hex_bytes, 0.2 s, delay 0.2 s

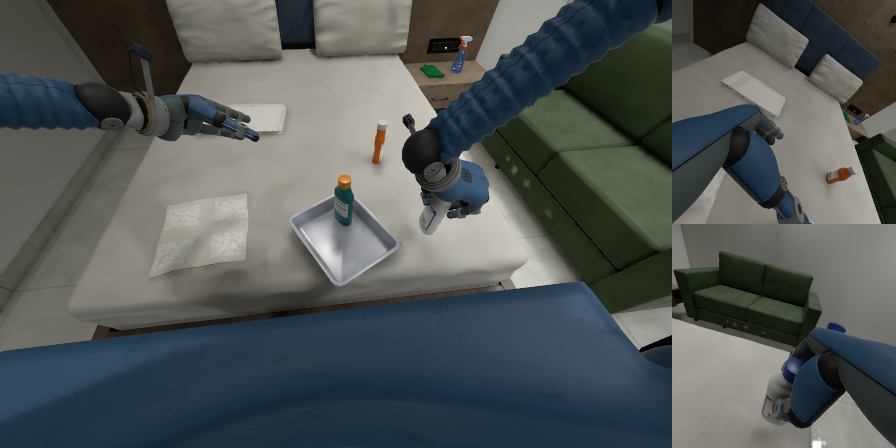R 306 543 485, 1 95 30, 100 -2 3, 39, tips 26 42 198, 37 107 200, 7 107 199, -21 101 194. L -259 414 646, 83 52 21, 41 -31 -86, 154, tips 26 17 196, 37 -167 199, 7 -168 200, -22 -169 194. Camera 734, 0 81 59, 100 0 0

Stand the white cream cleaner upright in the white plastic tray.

88A5B1806872805678D878008008008008008008008008008008008007FD7F9802800800800000800800800800800800800800800800800800
